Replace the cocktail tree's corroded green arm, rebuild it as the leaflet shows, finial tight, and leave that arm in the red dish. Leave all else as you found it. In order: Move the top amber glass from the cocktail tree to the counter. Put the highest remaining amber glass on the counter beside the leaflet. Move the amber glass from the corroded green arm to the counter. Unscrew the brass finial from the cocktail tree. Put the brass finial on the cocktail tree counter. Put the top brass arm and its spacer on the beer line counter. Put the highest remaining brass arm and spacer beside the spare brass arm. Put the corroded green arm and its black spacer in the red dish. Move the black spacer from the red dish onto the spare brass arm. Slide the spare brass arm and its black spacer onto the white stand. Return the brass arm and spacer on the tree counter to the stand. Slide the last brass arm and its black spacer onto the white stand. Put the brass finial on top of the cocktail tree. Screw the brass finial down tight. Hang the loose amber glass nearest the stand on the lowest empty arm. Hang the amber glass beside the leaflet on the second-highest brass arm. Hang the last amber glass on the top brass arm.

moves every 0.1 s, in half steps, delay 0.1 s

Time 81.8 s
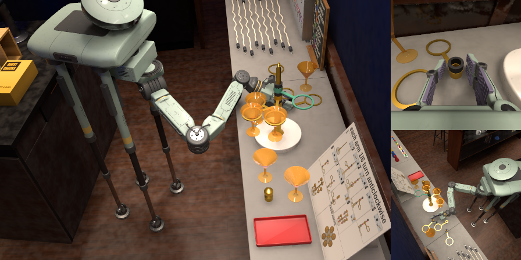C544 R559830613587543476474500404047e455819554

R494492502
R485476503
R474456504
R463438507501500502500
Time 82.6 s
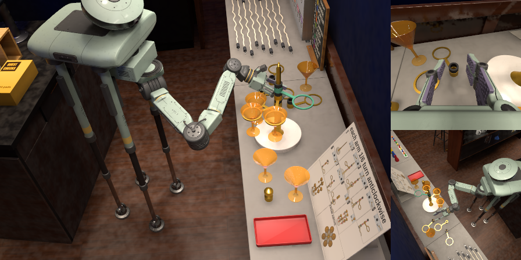C544 R548809612586546477474500403047e454807551

R468402476500498507500
R470404475501498509500
R467404475503500508500
R467404475502500506500
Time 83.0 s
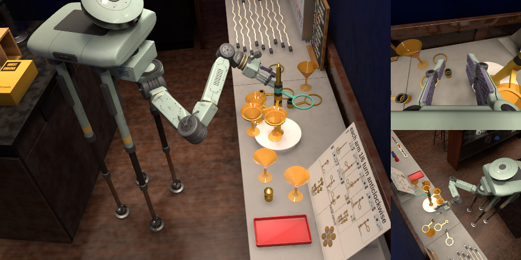C544 R539785606583552479475500403047e451795549

R467404475500500507500e476426495
R470404475500500507500e464412494
R471406464502498506500e451416494
R475416449503498508500e448434493
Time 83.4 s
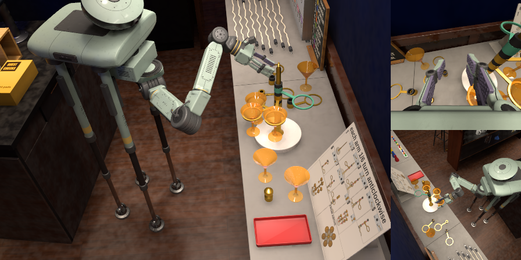C544 R533766601580556479475500403047e444778548

R486430429503498508500e454460491
R497454414501498509500e467490489
R507476404501500509500
R512492405502500506500
